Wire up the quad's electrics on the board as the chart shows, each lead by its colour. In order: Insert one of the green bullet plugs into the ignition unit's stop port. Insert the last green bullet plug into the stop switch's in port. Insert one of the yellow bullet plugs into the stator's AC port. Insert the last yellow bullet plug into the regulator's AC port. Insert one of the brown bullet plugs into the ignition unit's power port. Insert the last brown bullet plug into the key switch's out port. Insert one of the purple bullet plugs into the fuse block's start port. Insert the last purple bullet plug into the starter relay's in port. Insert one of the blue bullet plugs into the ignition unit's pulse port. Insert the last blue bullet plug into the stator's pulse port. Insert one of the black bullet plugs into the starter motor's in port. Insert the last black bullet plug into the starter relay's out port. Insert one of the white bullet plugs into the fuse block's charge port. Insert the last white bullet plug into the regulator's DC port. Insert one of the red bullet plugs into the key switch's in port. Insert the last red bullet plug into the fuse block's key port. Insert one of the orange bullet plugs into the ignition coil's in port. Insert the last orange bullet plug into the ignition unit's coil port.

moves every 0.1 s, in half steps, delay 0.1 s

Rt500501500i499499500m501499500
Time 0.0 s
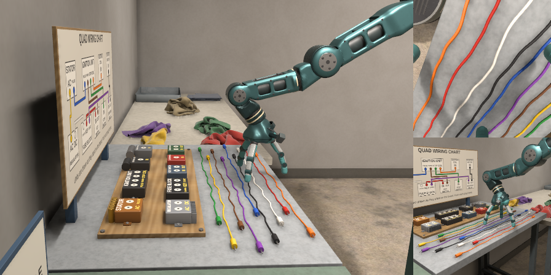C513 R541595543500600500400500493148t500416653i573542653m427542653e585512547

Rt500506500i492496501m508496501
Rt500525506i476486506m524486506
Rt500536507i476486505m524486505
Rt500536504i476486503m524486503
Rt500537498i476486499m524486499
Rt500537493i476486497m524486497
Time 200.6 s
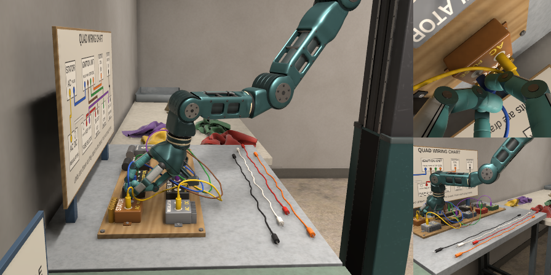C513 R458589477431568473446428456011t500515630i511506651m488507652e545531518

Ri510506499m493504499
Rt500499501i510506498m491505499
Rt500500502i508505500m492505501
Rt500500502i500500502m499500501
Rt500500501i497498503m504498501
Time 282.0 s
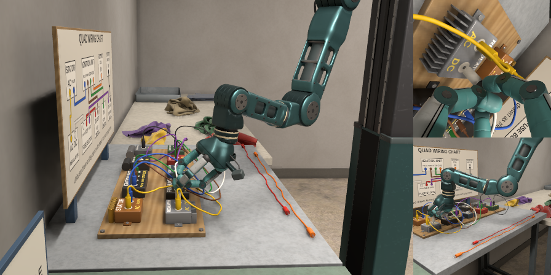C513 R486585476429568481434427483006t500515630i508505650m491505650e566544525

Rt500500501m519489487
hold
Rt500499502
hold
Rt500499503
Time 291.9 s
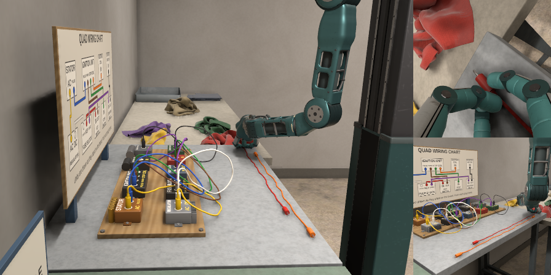C513 R540601645494570571506571430014t500515631i514508652m487508653e589550548

Rt500499502i482490488m517491488
Ri483491489m516491489
Rt500499502m516491489
Rt500500501
Rt500501497m517491489
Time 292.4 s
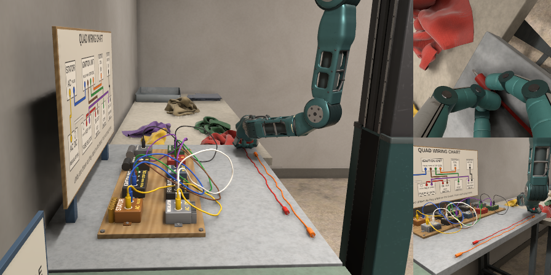C513 R540601645494570571506571430010t500514633i512507651m489506652e589550548

hold
hold
hold
R500478492
R496454482499500504500
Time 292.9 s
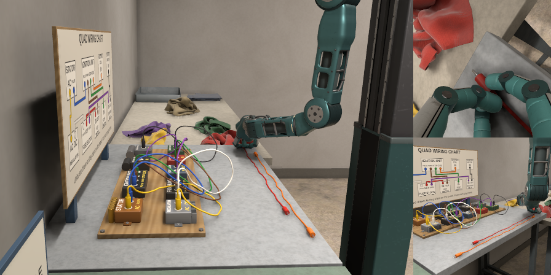C513 R540601645494571571506571430010t500515630i512507651m489506651e589550548

R484432460498498516500
R470428440497494525500
R454438427495490538500
R442454423494488548500
R435466424492488552500
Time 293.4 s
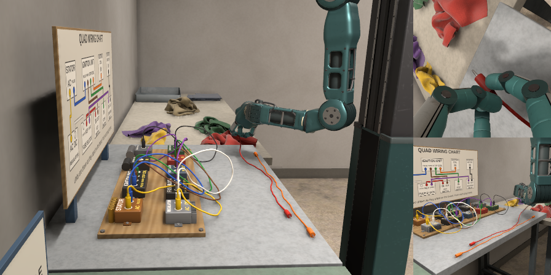C513 R532585631475569568495569428010t500515630i512507651m489506651e597550541

R435470427489488552500
R436470428488488554500
R440468430488488554500
R443466430486488552500
R446468430484488552500
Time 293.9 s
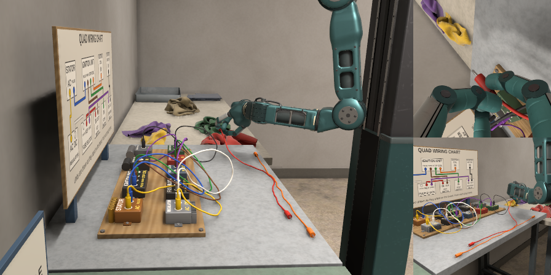C513 R515577611439554557473554420010t500514630i512507651m489506651e606549539

R447468431481490552500
R450470431479492551500
R456472431478492549500
R461476432475492549500
R467478432470492546500
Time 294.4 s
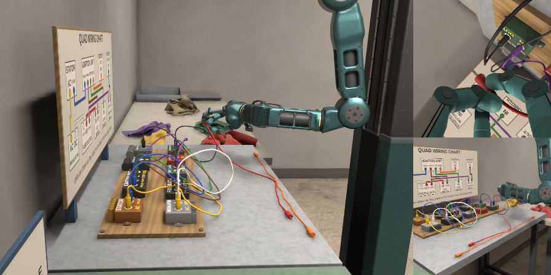C513 R501568593415529544462523411010t500515630i512507651m489506651e609548543

R471482430464494540500
R474486430458496535500
R477490433454498530500
R478490435450498523500
R480490436447500518500
